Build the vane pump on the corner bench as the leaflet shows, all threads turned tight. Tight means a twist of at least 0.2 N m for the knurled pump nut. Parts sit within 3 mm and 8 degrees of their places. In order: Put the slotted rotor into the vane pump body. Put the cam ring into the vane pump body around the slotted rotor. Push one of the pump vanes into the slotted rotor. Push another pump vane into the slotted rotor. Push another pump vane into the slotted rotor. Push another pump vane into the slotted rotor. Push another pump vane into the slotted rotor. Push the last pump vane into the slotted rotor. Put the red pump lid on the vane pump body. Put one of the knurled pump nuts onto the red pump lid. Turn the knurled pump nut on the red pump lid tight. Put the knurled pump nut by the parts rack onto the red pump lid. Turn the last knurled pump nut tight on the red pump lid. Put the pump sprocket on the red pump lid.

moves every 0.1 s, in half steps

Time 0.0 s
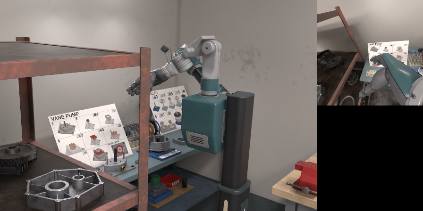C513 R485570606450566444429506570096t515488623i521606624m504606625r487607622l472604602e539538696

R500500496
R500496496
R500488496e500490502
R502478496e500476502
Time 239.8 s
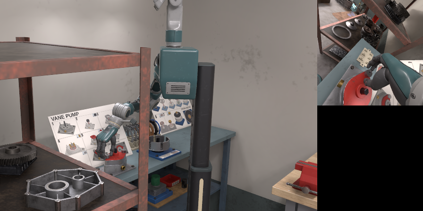C513 R448654637499600501443500418032t515523624i524571625m506570625r490541560l478540556e494606732

R500498498500394498500r500499505l500500503
R500498498500396498500t500502500i500498500m500498500r500499505l501500503
R500498496500396498500t500505499m500498499
R500498494500396498500t500501500i500499500m500499500l501499502
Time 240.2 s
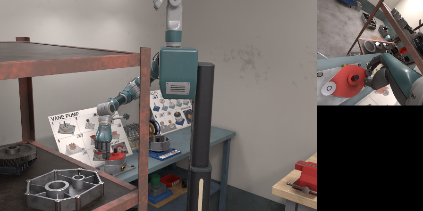C513 R448654637499600501506501400029t515525624i524569625m506569625r490540566l479539559e474592735

R502498494500392498500
R504498494500390498500t500499500
R504498494500388498500i500499500
R506500494502386498500
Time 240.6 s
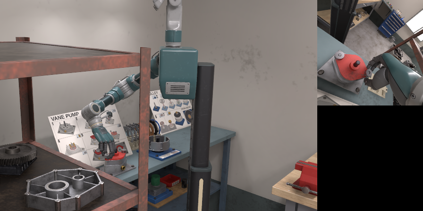C513 R448654636499600500574501433029t515525624i524569625m506569626r490540566l479539560e460589723

R504500496502386498500
R504500496502386498500i500499500m500498500
R504498498502388500500t500503501i500495500m500494500e451478410
R506498498504388500500
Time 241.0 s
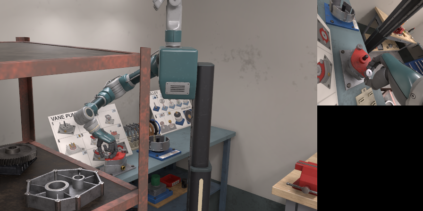C513 R448654636500600499598501518024t515526624i524565625m506565626r490540566l479539560e449586705

R504498500504420500500t500504500i500495500m500494500
R502498498502464500500t500506500i500499500m500494500
Rm500494500
Rt500505499i499496499m500497499
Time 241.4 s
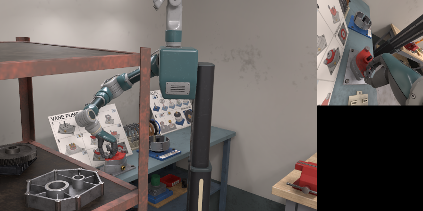C513 R449653636500600499590500543019t515529625i524564626m506561627r490540566l479539560e446584698

Rt501512496i499492498m500494497r500500497l500500498
R500500498500532500500t502520492i498488496m500491494
R500500498500576500500t503521492m500490494r500500497l501500497
R500500500500604500500t503521493i498487496m499489495r500500497l501501497e533516572
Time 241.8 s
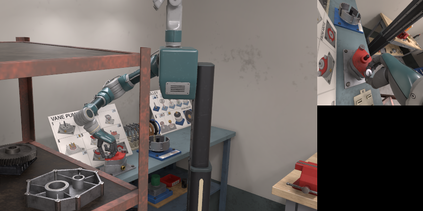C513 R449654636500600500598500520016t514531624i524563625m507561625r490540563l479539558e448586702

R500498500500612500500r500500497
R500498500498612502500r500500497l500500498
R502498500498612502500r500500497l500500498
R502498500498612500500e561508587
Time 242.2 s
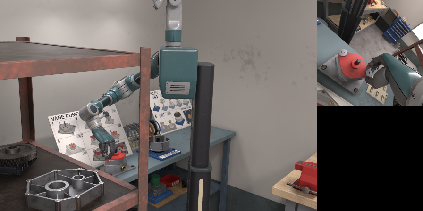C513 R448654636500600500577500436015t513531624i524563626m505560625r491540560l479540554e458589720

R500498500498614500500t505521493r500501497l500501498
R502498500498614500500
R504498500498612502500e581522557
R504498500498608502500i497486496r499501499l500501498e590540539
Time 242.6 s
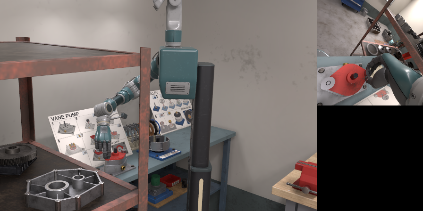C513 R448654637500600500507500400015t514531624i524563626m505560625r491541557l479540552e472591734

R504498500498604500500
R506500498498604500500
R506500496500608502500t505520493i498486495r500501499
R506500496500612502500
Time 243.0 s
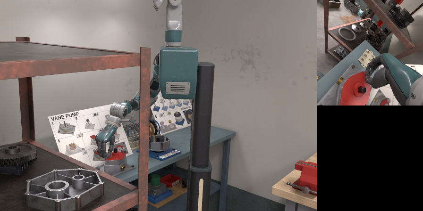C513 R448654637500600500436500423015t514531624i524563626m505559625r490542556l478541551e491603734

R506500496500614502500
R504498496500614502500
R504498496500612502500
R504498496500612502500
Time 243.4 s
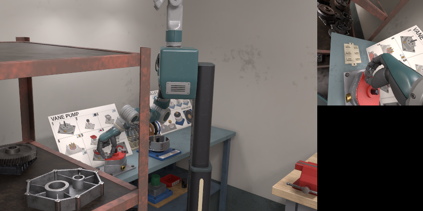C513 R448654638500600500400500493015t514530624i525562626m505559625r490542556l478541551e509620715

R504498494500614502500m500492497r500501500
R502498494500602502500e535532372
R502498494500580502500
Rt503511497i498493498m500496498
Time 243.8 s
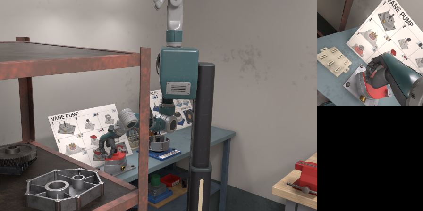C513 R448654637500600500416500555015t514531624i525562626m505559625r490543556l478541551e517627690

R500498496500492500500t501500500i500499500m500499500r500499500
R500498496500446500500t501499500i500501500m500501500
R500500496502412500500t500499500i500502500e471478612
R502500496502394500500t500499500i500502500m500502500
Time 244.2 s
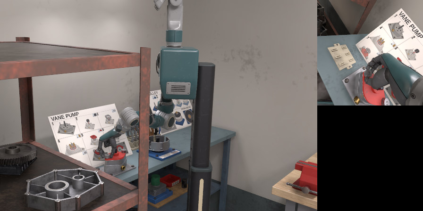C513 R448654637500600501401499514020t514528624i525564626m505561626r490542556l478541551e515625701

R502500496500388498500t500498500i500503500m500503500
R502498496500388498500t501493500i500506500m500510499r500500503l500500502e433434625
R500498498500390498500t501494500m501511499r500499504l500499503
R500498498500390498500t501497500i499503499m501508499r500497505l501498506
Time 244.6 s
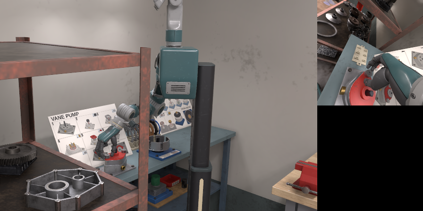C513 R448654637500600501422501438033t515522624i525570626m506571625r490541559l478541553e501613726

R500500498498390498500m501502500r500499506l500499504
R500498498498392498500i499500500m500499501
R498498498498398498500r500501503l500500502
R498498498500400498500t500503500i500498500m500497500r500500502l501499503
